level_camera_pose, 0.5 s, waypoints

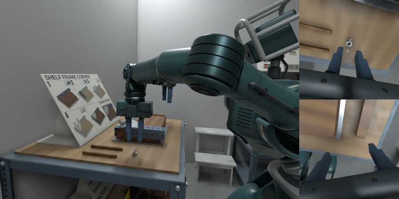R 95 136 930, -1 100 -1, -22 1 98, 80. L -45 209 554, 0 100 -1, 98 0 -19, 27. Base. Camera 1133, 0 15 99, 100 -2 0
R524534483499600499478501598080 L489552388500600499598500481027 B500500500

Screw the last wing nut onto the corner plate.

R525534483500600500478500598080 L489553389500600500598500481027
